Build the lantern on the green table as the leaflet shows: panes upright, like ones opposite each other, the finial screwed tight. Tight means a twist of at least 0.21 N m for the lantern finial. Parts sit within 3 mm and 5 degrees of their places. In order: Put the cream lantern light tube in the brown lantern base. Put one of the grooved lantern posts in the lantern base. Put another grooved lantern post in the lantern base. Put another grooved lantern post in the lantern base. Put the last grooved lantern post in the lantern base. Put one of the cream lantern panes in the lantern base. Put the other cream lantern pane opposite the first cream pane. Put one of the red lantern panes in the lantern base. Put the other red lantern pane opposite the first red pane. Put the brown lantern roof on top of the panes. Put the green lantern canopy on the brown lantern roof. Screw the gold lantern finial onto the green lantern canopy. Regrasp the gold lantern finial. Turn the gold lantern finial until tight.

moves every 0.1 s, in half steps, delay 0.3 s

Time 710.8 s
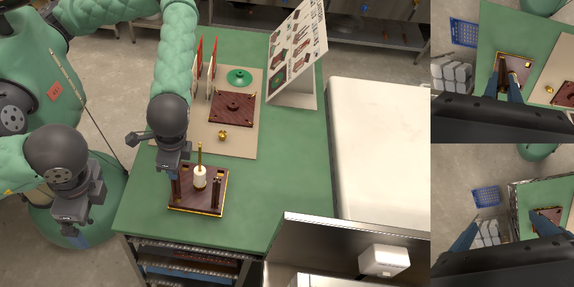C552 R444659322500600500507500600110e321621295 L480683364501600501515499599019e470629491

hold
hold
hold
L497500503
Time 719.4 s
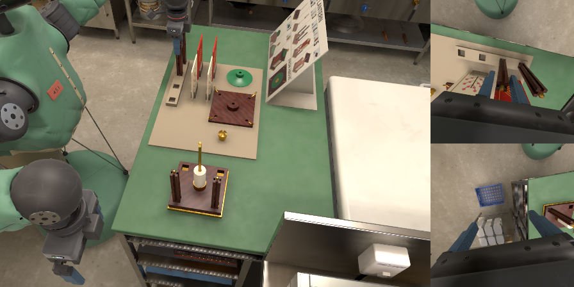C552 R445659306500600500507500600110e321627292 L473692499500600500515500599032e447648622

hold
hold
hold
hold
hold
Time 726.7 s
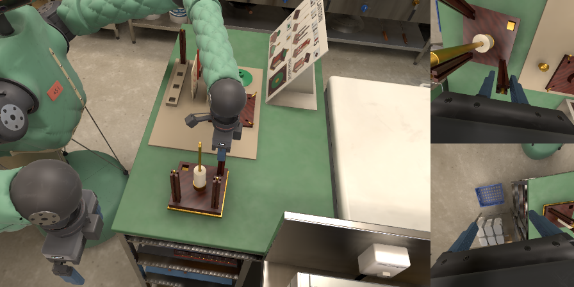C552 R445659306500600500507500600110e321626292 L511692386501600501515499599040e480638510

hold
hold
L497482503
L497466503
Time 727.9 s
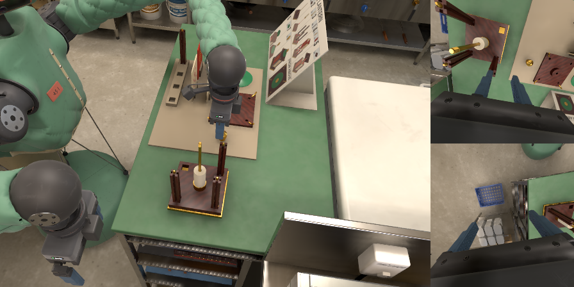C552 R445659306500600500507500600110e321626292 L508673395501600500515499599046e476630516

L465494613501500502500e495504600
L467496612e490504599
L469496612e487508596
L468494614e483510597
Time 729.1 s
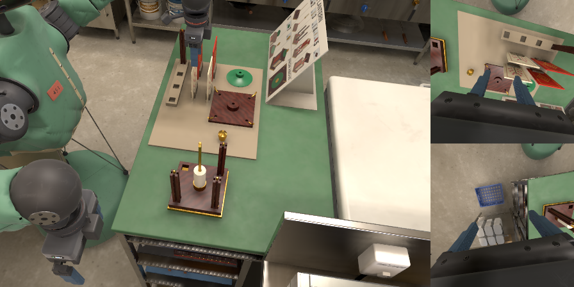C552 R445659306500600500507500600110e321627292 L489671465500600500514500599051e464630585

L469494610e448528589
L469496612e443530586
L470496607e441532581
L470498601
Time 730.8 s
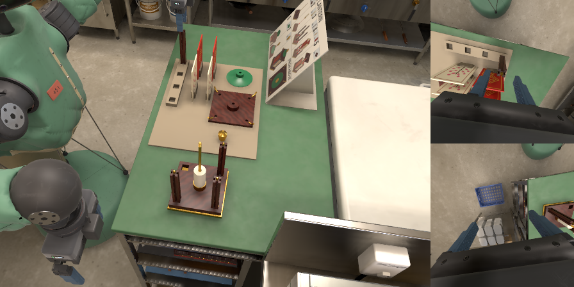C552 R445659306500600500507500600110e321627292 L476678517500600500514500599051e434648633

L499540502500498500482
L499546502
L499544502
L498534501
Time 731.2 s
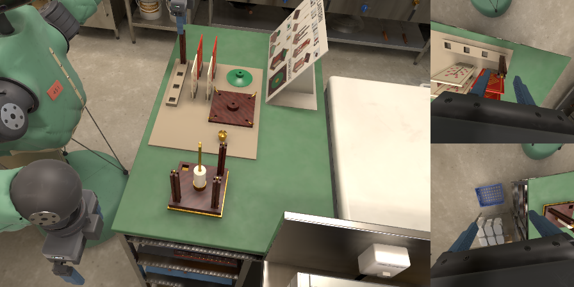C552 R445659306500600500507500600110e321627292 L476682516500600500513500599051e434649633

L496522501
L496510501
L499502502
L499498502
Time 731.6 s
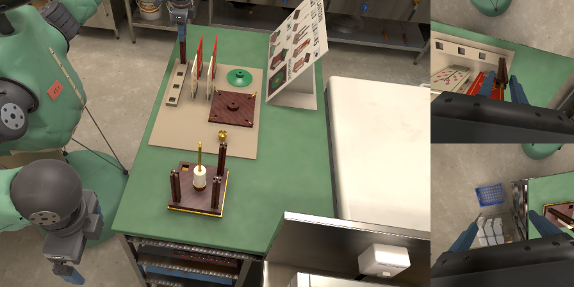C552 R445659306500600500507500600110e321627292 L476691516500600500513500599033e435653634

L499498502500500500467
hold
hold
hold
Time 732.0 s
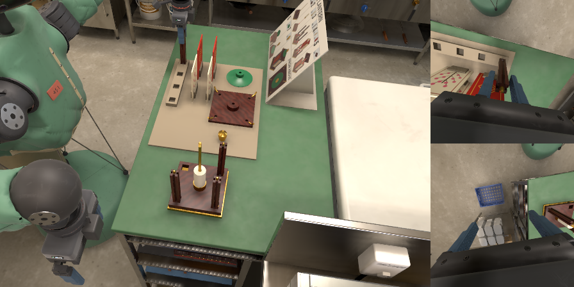C552 R445659306500600500507500600110e321627292 L476692516500600500513500599033e435654635

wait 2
L497484503
L497468503
L498440501e502474491
L498416501e500460485
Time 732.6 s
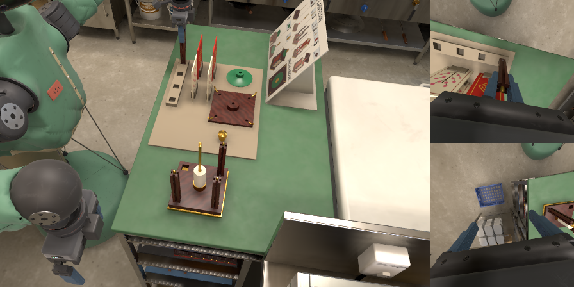C552 R445659306500600500507500600110e321627292 L476692516500600500513500599020e435654634

L498394501
L497386503
L499384502
L499384496e505450474
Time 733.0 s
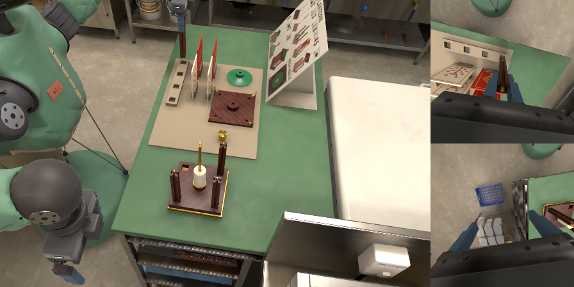C552 R445659306500600500507500600110e321627292 L476678516500600500513500599020e434648633

L500394479e513444461
L502404458e526442446
L503432428e542446431
L505466405e552454422
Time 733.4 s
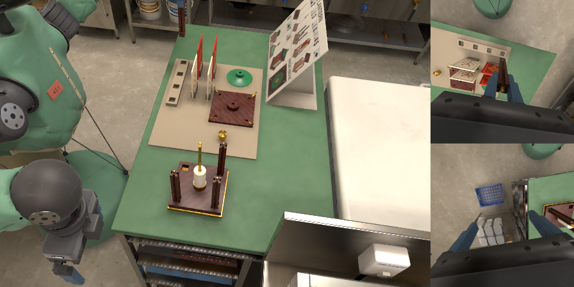C552 R445659306500600500507500600110e321627292 L476654515500600500513500599020e434639629

L506502396e555466419
L505522394498502499500e557476418
L504532396e556482416
L504534394e557484412
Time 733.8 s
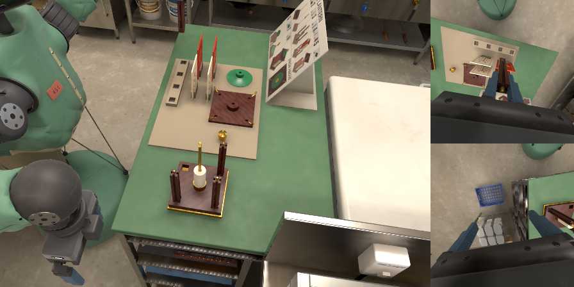C552 R445659306500600500507500600110e322627292 L477643498500600501513499599020e441627616

L504534394e556488408
L506534396e551490407
L507534398500500500500e548494404
L505534394500502500500e548496398
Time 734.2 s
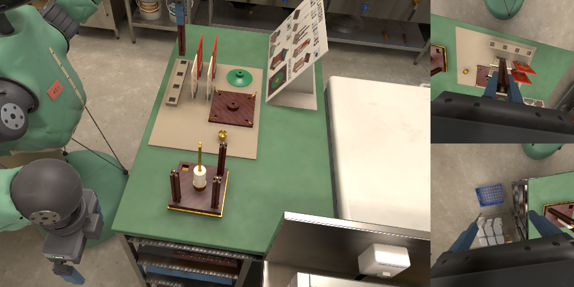C552 R445659306500600500507500600110e321626292 L478650475500600500513500599020e452621598

L504532396e545500401
L504534396e542502397
L505534398e538504397
L507532398e533506394
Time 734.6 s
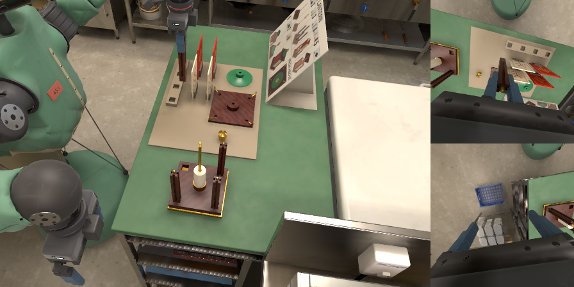C552 R445659306500600500507500600110e321626292 L480658449500600501514499599020e463619573

L506534396e531510390
L504534396e528514391
L505534394498502499500e525516388
L506532396e521520389
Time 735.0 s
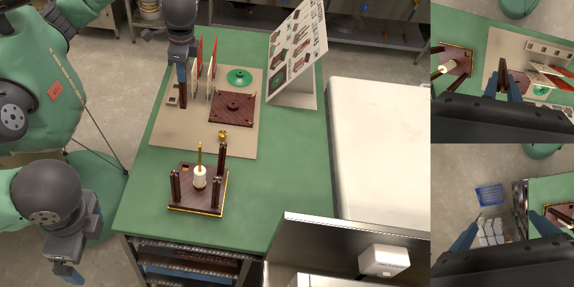C552 R445659306500600500507500600110e321626292 L482665430500600501514499599020e468618558

L505532400e517522390
L505532405e511522392
L504536424e510526409
L503538447e511528432
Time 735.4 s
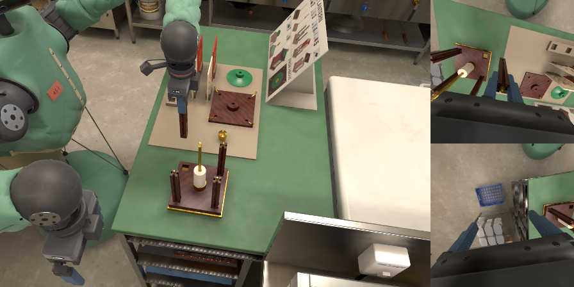C552 R445659306500600500507500600110e321626292 L483673407500600500515500599020e472620536

L502536472e510526457
L502530491
L498520501
L496508501
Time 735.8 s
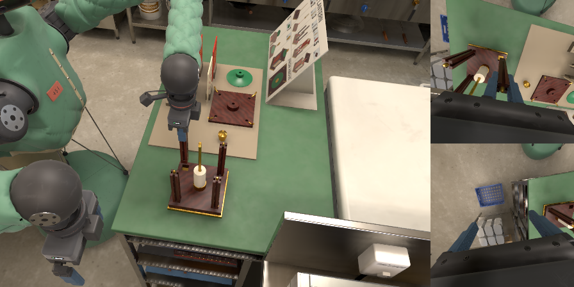C552 R445659306500600500507500600110e321626292 L484681391500600500515500599020e474624519

hold
hold
hold
hold
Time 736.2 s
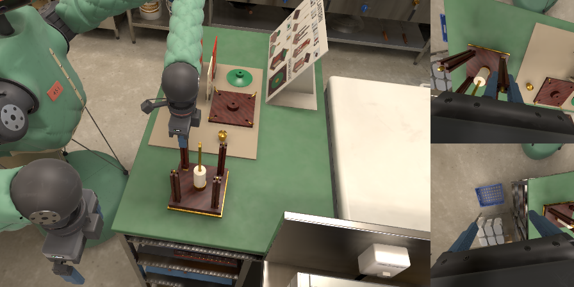C552 R445659306500600500507500600110e321626292 L484685391501600500515500599020e475627517

L497500505
L497502505
L497502505
hold
L499498502
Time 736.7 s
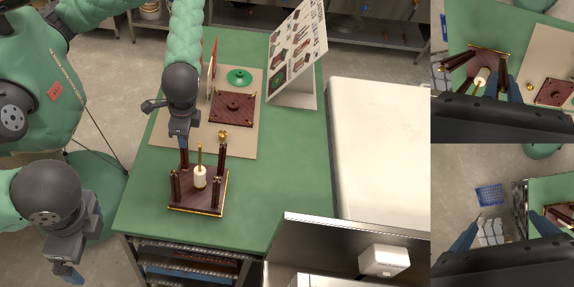C552 R445659306500600500507500600110e321626292 L484685391501600500515500599020e475627517

hold
hold
hold
L496500501
L496502501
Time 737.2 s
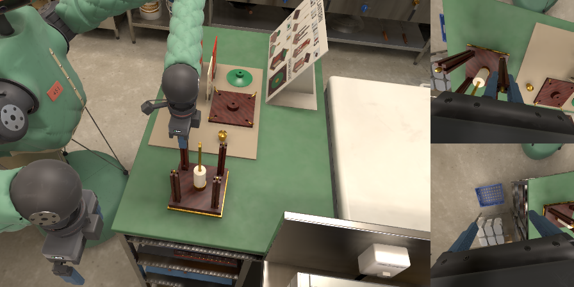C552 R445659306500600500507500600110e321626292 L484686391500600500515500599020e476627518

L496504501
L497506503
L499510502
L499512502
L499514502
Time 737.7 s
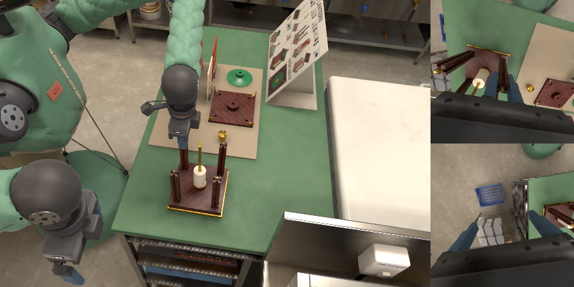C552 R445659306500600500507500600110e321626292 L484687391500600500515500599020e476628518

L497512503
L497506503
hold
hold
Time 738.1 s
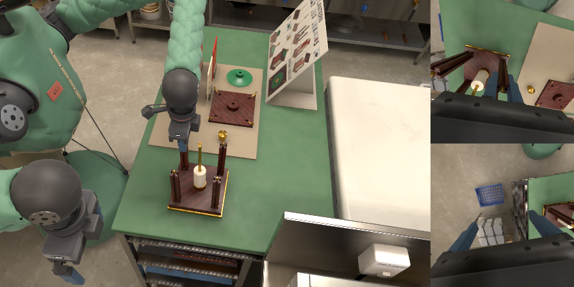C552 R445659306500600500507500600110e321626292 L484690391501600500515500599020e477629518

L499500502500500500521
hold
hold
hold
hold
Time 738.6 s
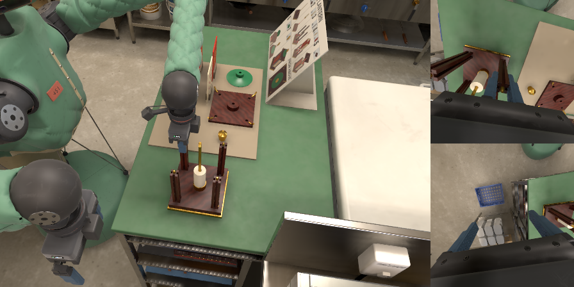C552 R445659306500600500507500600110e321626292 L484691391501600500515500599019e477630518

hold
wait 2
L498484501
L499466502e493490485
L497442503e489480485
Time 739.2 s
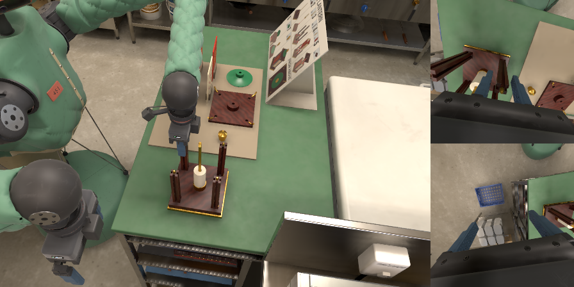C552 R445659306500600500507500600110e321626292 L484692391501600500515500599040e477630518

L498422507500502500500e488478489
L501424523500512500500e493484504
L506440542500522500495e499494523
L512464561500530500500e506508542
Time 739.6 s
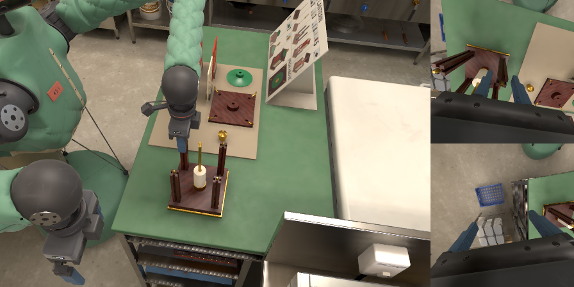C552 R445659306500600500507500600110e321626292 L484685391501600500515500599040e475626518

L513488569500534500500e513520548
L514498573500536500500e516526554
L514500573500536500500e514528554
L512500574501538502500e512528555
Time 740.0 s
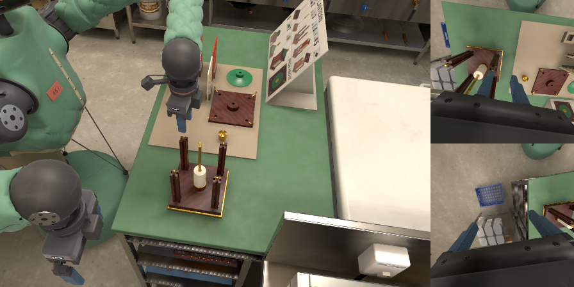C552 R445659306500600500507500600110e321626292 L485673398501600500529500596036e474623525

L509500572501538502500
L512498574500538500500
L514498573502536499500
L514500573502536499500e504526553
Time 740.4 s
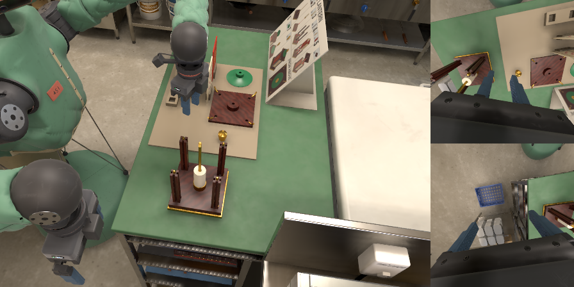C552 R445659306500600500507500600110e321626292 L489674414500600500554500584036e476628540

L512500576500538500500e500526556
L512498574500538500500
L512498574500538500500
L512500574500536500500
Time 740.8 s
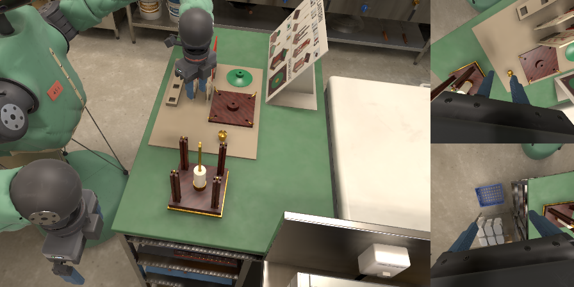C552 R445659306500600500507500600110e321626292 L492674429500600500575500566036e477633554

L514500573500536500500e495528552
L514498573502538499500e492524550
L512498574502538499500e492528550
L512500574500536500500e492532550
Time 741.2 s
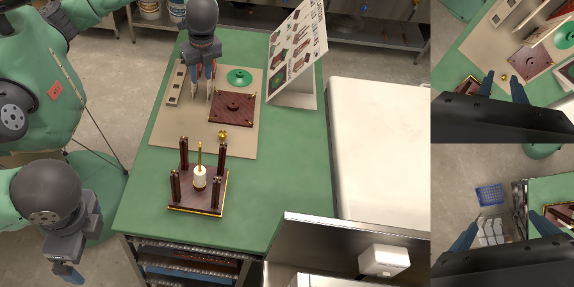C552 R445659306500600500507500600110e321626292 L495674444500600499590500543036e476640568

L514500573500536500500e488528552
L514500573500536500500
L510502568502534499500
L509516556502528499500
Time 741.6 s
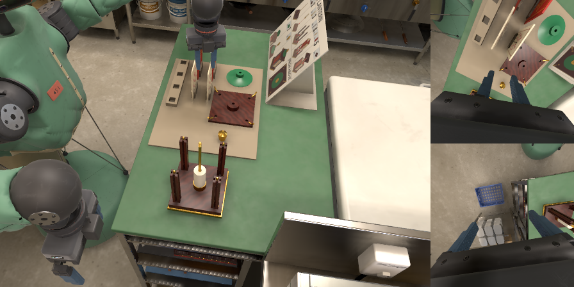C552 R445659306500600500507500600110e321627292 L498675459500600500599500516036e473645581

L506528542500522500500
L503534522501512502500
L499530511
L499518502
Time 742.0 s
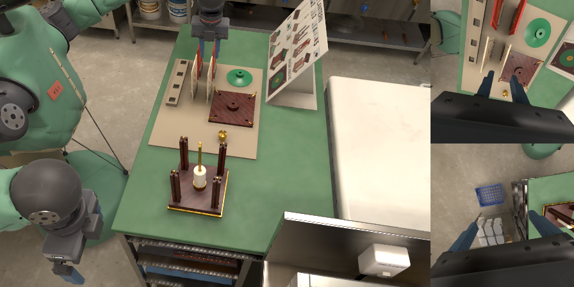C552 R445659306500600500507500600110e321627292 L501677473501600500600499492036e470650592

L499508502
hold
hold
hold
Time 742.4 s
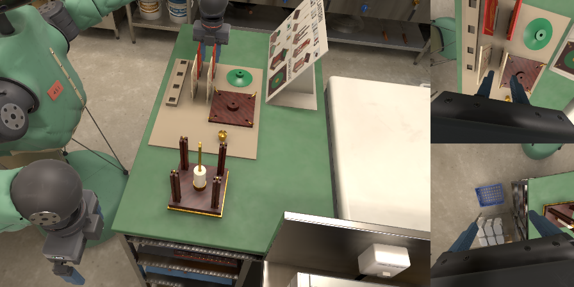C552 R445659306500600500507500600110e321627292 L502683476500600500599500486035e470655595

hold
L496506501
L496514501
L499524502498500499500e504512499
L499530502498500499480e502514501
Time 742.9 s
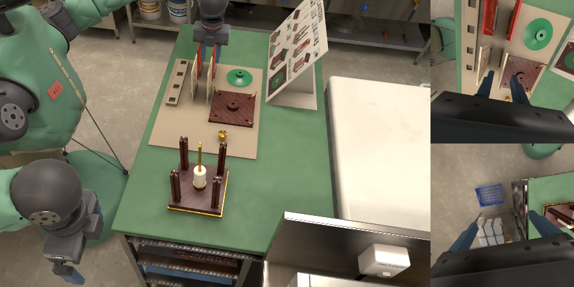C552 R445659306500600500507500600110e321627292 L502683476500600500599500487035e470655595

L497526503
L497518503
L499506502
hold
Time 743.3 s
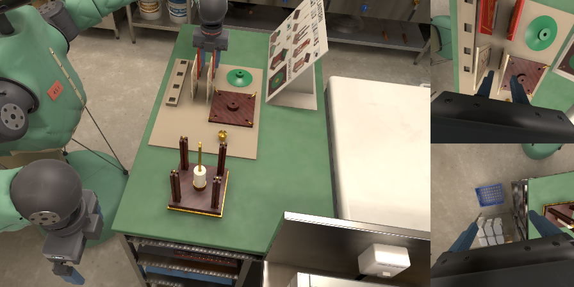C552 R445659306500600500507500600110e321627292 L502690476500600500599500487035e470657596

hold
L499498502500500500484
hold
hold
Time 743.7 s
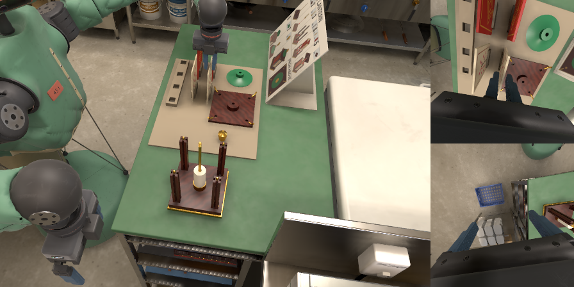C552 R445659306500600500507500600110e321627292 L502691476500600500599500487015e470659597

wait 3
L498486501
L498470501
L497442503
L496420501e499464484
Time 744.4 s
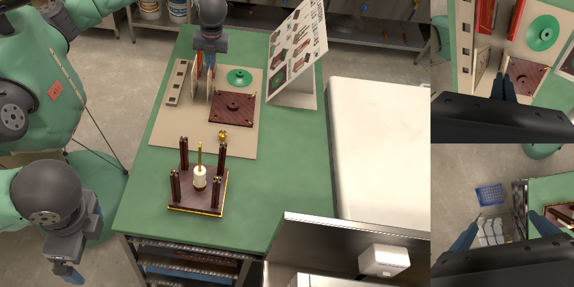C552 R445659306500600500507500600110e321627292 L502691476500600500599500486003e470659597

L495408491500496500500e502454472
L496412474500490500500e499432461
L495430449500482500500e498418444
L493442429499472498500e506428429
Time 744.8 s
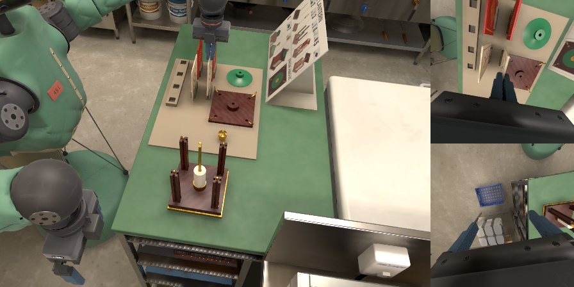C552 R445659306500600500507500600110e321627292 L502678476500600499599500487003e469654595

L492452417499466498500e516446416
L492454411500464500500e518454407
L491456409500464500500e517458403
L491454407499464498500e512458402
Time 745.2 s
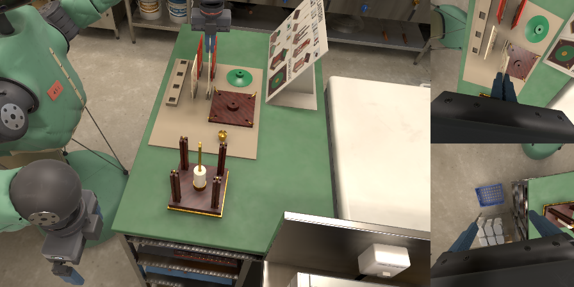C552 R445659306500600500507500600110e321627292 L501664463500600500600500503003e469638585

L491454407498462499500e508456402
L489454407498462501500e503458399
L491456409500464500500e500462398
L491456409499464498500e496464397
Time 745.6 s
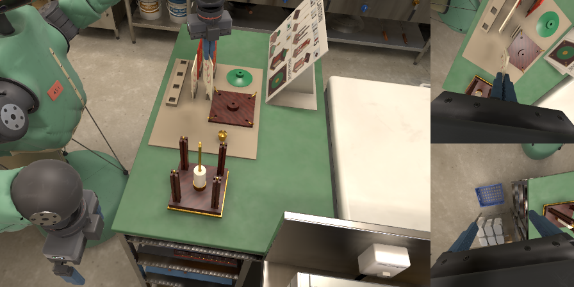C552 R445659306500600500507500600110e321626292 L499655443500600500596499529003e471628567

L491454407499462498500e491464394
L489456409499464498500e488468393
L491454409499464498500e485472390
L491454409498462499500e480474387
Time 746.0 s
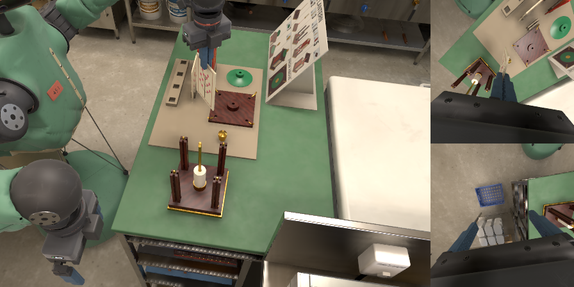C552 R445659306500600500507500600110e321626292 L498645421500600500582500557003e469616542

L491454407498462501500e475476384
L491456409500464500500e473480383
L491454407499464498500e469484378
L492458411499464498500e465492379
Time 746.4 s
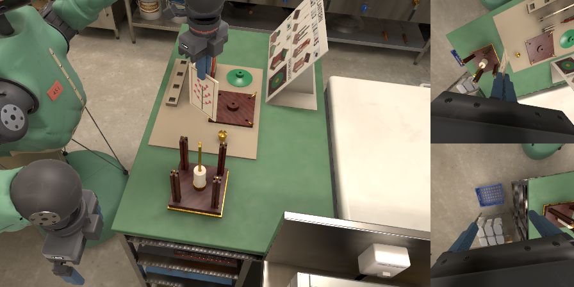C552 R445659306500600500507500600110e321626292 L496637403500600500566500575003e466610526

L489456409498462499500e459496370
L489460409498464499500e456504367
L491476409499464498500e457516367
L492504417499466498500e466528381
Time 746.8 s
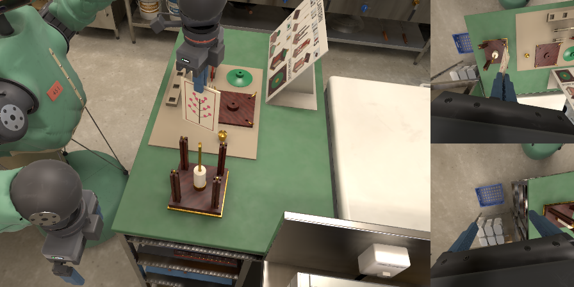C552 R445659306500600500507500600110e321626292 L495629383500600501543499590003e459605503

L495546441499476498500e489534424
L496582472499488498500e516538470
L498590494498494501500e530538495
L499578502e527536498
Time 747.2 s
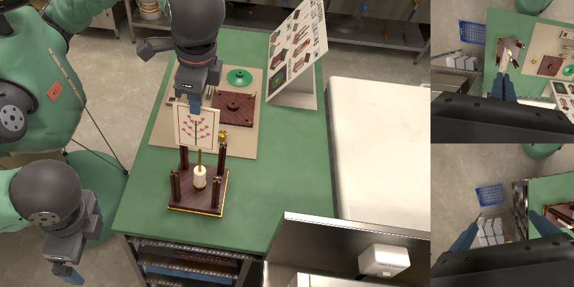C552 R445659306500600500507500600110e321626292 L493627363501600500519500598003e450606480

L497554503
L494534502
L496518501
L497506503
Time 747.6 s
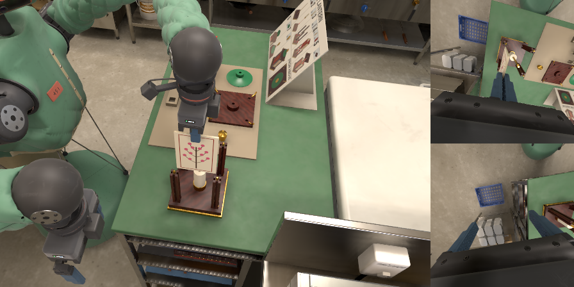C552 R445659306500600500507500600110e322626292 L494645361500600500515500599003e454611481

hold
hold
hold
hold
